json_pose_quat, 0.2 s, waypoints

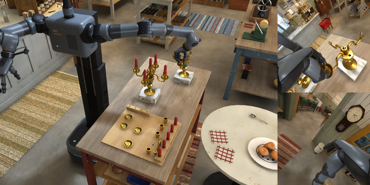R 607 -26 424, 0 0 -100, 100 0 0, 96, tips 17 -13 122, 29 106 123, 6 107 125, -18 107 121. L -227 704 238, -1 12 -99, 37 92 11, 18, tips 20 -30 123, 25 -64 124, 6 -65 124, -13 -40 64. Base. Camera 1337 959 1205, -73 -27 -63, -35 94 0
{"right": {"position": [0.607, -0.026, 0.424], "rotation": [0.000, 0.707, 0.707, 0.000], "gripper": 0.096, "thumb": [0.017, -0.013, 0.122], "index": [0.029, 0.106, 0.123], "middle": [0.006, 0.107, 0.125], "ring": [-0.018, 0.107, 0.121]}, "left": {"position": [-0.227, 0.704, 0.238], "rotation": [0.015, -0.188, -0.980, -0.060], "gripper": 0.018, "thumb": [0.020, -0.030, 0.123], "index": [0.025, -0.064, 0.124], "middle": [0.006, -0.065, 0.124], "ring": [-0.013, -0.040, 0.064]}, "base": [0.000, 0.000, 0.000]}

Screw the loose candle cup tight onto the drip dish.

{"left": {"position": [-0.226, 0.704, 0.238], "rotation": [0.010, -0.290, -0.955, -0.054], "gripper": 0.003, "thumb": [0.017, -0.040, 0.120], "index": [0.025, -0.059, 0.123], "middle": [0.006, -0.059, 0.122], "ring": [-0.013, -0.040, 0.062]}}
